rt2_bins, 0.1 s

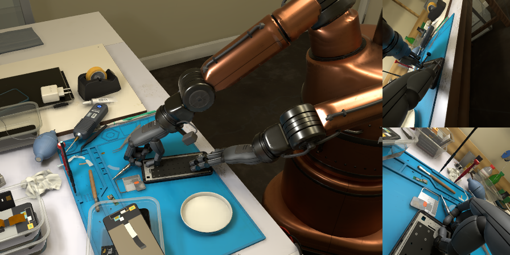R 555 -489 758, 15 -1 -99, 32 -95 6, 1, tips 15 29 90, 15 50 92, 5 36 62, -9 34 55. L 512 -300 737, 11 -12 -99, 3 99 -11, 26, tips 46 -87 62, 22 -122 80, 3 -130 84, -15 -121 82. Camera 1158 -187 1399, -75 -24 -62, -31 95 0

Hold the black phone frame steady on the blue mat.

0 128 127 128 128 128 128 248 128 128 128 128 129 128 128 128 128 128 128 128 128 128 128 128 128 128 174 128 128 128 128 127 126 128 128 128 128 128 128
